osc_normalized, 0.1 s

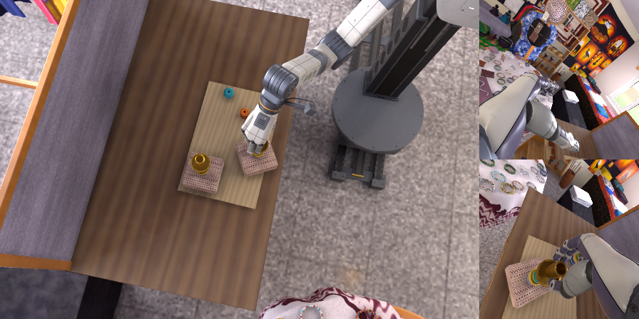R 550 -541 196, -1 -2 -100, 95 -31 0, 33, tips 15 23 124, 24 71 126, 7 71 126, -10 40 66, -21 39 59. L 585 18 552, 25 -95 -20, -97 -25 -2, 96, tips 15 12 123, 21 -106 124, 4 -106 125, -13 -107 122, -28 -104 102. Camera 947 -542 1409, -26 -4 -96, -20 98 2

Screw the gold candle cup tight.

[0.000, 0.000, 0.000, -0.002, -0.001, 0.320, 0.31, 0.000, 0.000, 0.000, 0.000, 0.000, 0.000, 0.000, 0.000, 0.000, 0.000, 0.000, 0.000, 0.000, 0.000, 0.000, 0.000, 0.000, 0.000, 0.000, 0.000, 0.000, -1.00, 0.000, 0.000, 0.000, 0.000, 0.000, 0.000, 0.000, 0.000, 0.000, 0.000, 0.000, 0.000, 0.000, 0.000, 0.000]
